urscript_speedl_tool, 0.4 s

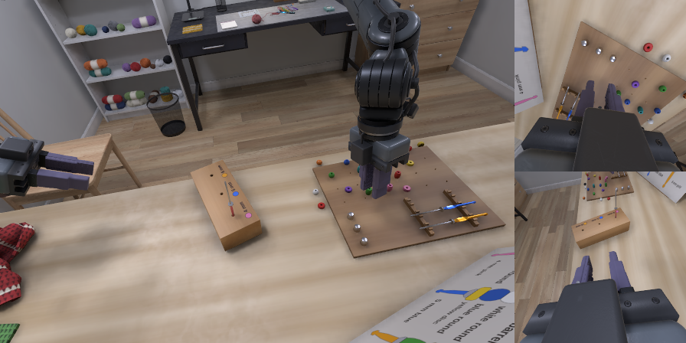R -360 321 347, 83 52 18, 22 0 -98, 30. L 190 417 353, 8 98 -16, -42 18 89, 22. Base. Camera 512, -7 70 71, 99 10 0

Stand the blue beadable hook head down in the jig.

speedl(in_tool([0.000, 0.000, 0.000, 0.00, 0.00, 0.00]), a=5) # right
rq_move(172) # right
speedl(in_tool([-0.140, -0.079, 0.047, -0.15, -0.57, 0.40]), a=5) # left
rq_move(196) # left
set_base([0.000, 0.000, 0.000])
